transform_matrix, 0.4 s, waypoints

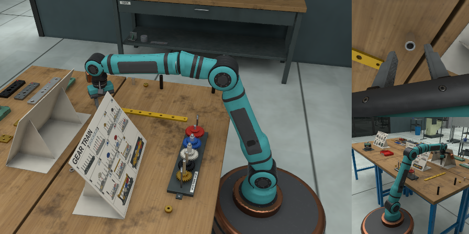R 832 191 947, 0 0 -100, 63 77 0, 44. Base. Camera 13 1190 1818, 32 -73 -60, -91 -40 0
matrix: -0.773 0.634 0.000 0.832 0.634 0.773 0.000 0.191 0.000 0.000 -1.000 0.947; gripper: 0.044
base: 0.000 0.000 0.000

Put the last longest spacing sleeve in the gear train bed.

matrix: -0.773 0.634 0.000 0.833 0.634 0.773 0.000 0.190 0.000 0.000 -1.000 0.897
